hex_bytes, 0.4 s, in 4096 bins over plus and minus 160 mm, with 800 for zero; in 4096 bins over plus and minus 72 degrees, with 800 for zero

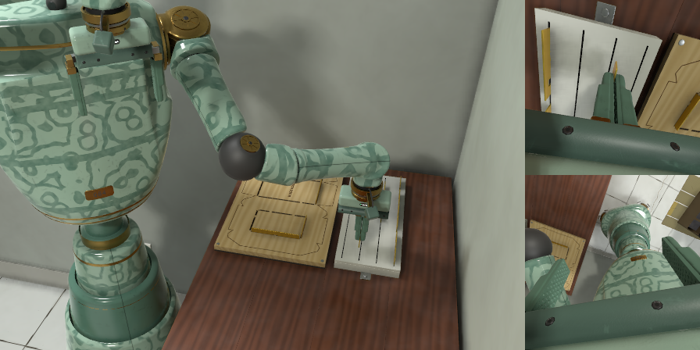R -226 447 810, 0 100 0, -93 0 -37, 110. L 227 906 997, 1 100 -1, -97 1 23, 1. Base. Camera 961, 0 59 80, 100 0 0

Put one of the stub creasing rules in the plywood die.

800800800800800800000568AB8757800800800FFF800800800
